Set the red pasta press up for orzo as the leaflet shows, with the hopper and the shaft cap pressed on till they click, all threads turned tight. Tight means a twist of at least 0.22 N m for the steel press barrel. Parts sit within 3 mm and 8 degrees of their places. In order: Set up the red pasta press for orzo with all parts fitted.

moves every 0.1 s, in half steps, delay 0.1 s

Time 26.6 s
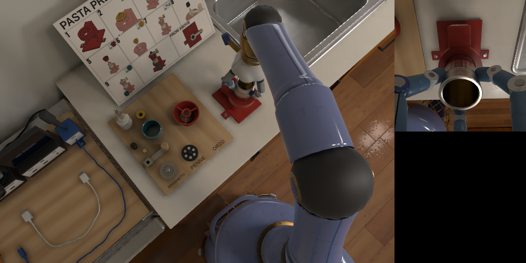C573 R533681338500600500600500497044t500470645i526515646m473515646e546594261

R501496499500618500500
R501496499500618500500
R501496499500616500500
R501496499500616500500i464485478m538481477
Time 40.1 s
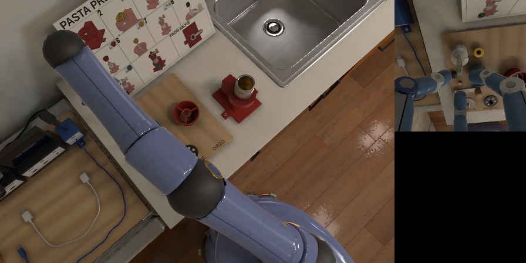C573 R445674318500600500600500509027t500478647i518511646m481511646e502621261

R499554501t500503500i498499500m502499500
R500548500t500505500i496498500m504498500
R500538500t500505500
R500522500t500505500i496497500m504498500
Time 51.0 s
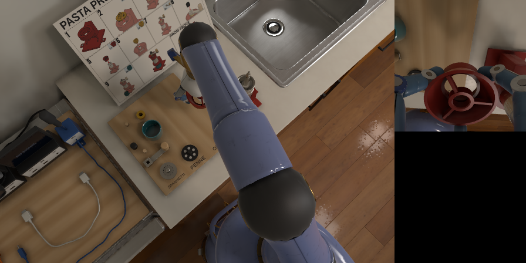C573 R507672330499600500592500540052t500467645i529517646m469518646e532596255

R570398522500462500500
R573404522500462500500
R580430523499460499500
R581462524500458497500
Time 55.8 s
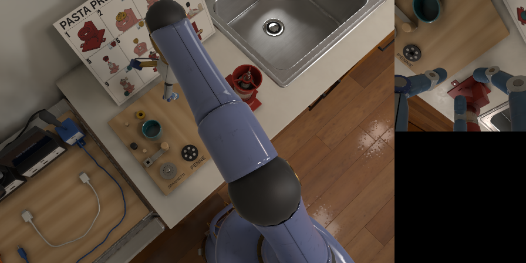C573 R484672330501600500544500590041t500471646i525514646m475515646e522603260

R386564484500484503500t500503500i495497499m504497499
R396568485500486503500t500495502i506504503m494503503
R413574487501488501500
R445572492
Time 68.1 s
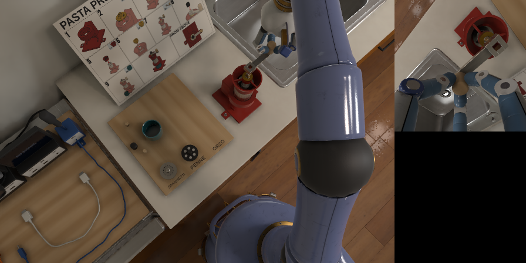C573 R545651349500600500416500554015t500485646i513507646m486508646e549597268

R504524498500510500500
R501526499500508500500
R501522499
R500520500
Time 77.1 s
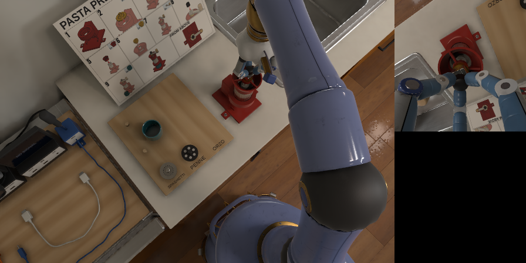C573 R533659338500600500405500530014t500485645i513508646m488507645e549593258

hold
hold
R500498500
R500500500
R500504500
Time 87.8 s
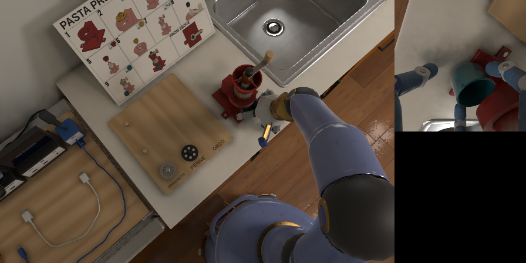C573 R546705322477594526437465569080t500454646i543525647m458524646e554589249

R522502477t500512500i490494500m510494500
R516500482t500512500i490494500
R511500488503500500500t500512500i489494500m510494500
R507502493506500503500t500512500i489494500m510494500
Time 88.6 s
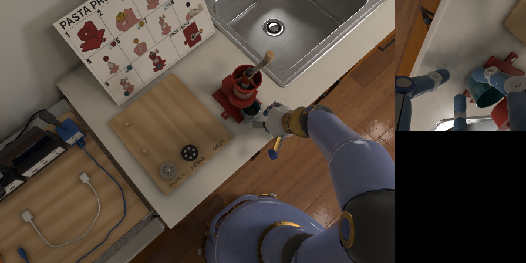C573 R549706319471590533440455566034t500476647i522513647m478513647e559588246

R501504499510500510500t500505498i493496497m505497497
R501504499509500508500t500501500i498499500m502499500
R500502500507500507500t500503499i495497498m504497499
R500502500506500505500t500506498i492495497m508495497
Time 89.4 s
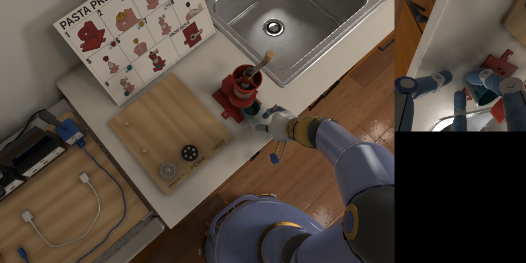C573 R548706320465585539443447563029t500478647i519511647m480511646e559588247

R480500522t500499500
R481500520
R481498520
R481500520
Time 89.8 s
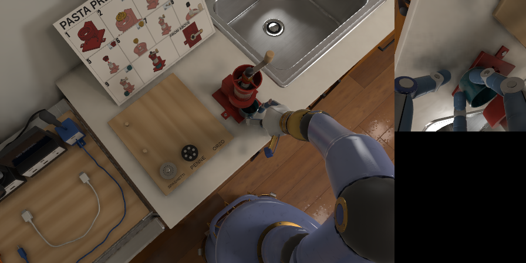C573 R544706324465585539443447563030t500477647i519511647m480511647e557589250

R484500520
R486500517
R488498513e486502509
R489498512
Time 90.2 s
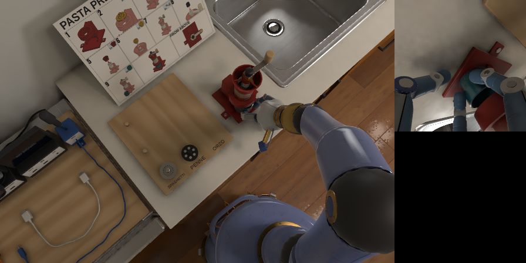C573 R541706328465585539443447563030t500477647i519511647m480511647e555590253

R489500512
R492500512
hold
hold
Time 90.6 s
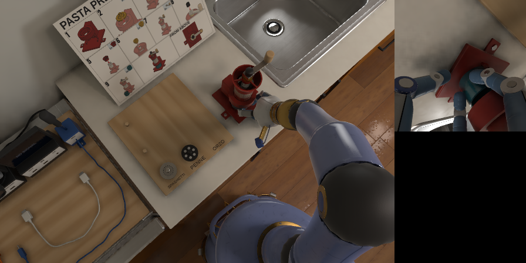C573 R540706330465585539443447563030t500477647i519511647m480511647e553590254

hold
R514496483
R529488466t500498500i503501500m498502500
R537470461t500492500i507504500m493504500
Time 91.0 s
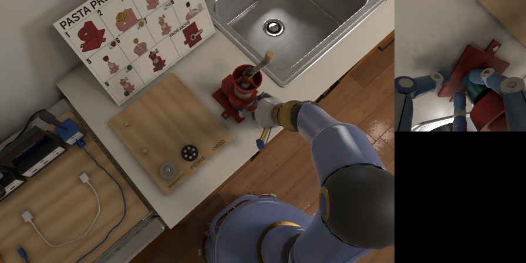C573 R543705325465585539443447563032t500476647i521512647m479512647e555589251

R533452465t500487500i512507500m489507500
R526432469500500500500t500483500i515509500m486509500
R522418474i512507500m488507500
R519428480
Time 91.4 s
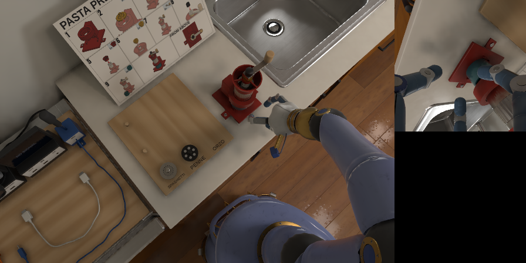C573 R549690319464584540443446562066t500459647i535521647m465520647e565586233

R515448487
R508472494
hold
hold
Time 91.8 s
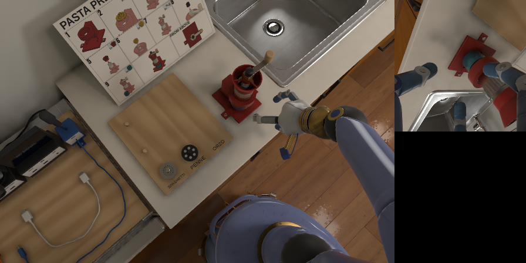C573 R551685317465585540443447563069t500458647i537521647m463521647e569586225

hold
hold
hold
hold
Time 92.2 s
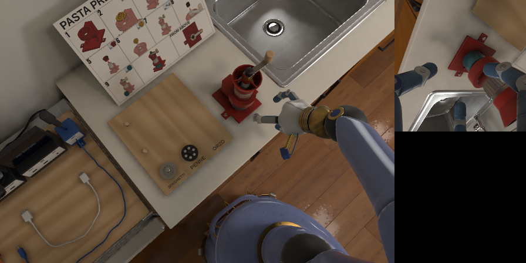C573 R551685318465585540443447563069t500458647i537522647m463521647e569586226

hold
hold
hold
hold
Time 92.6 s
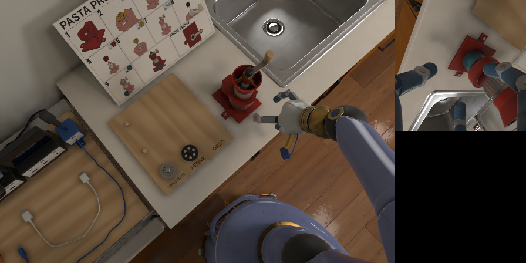C573 R551685318465585540443447563069t500458647i537522647m463521647e569586226

done
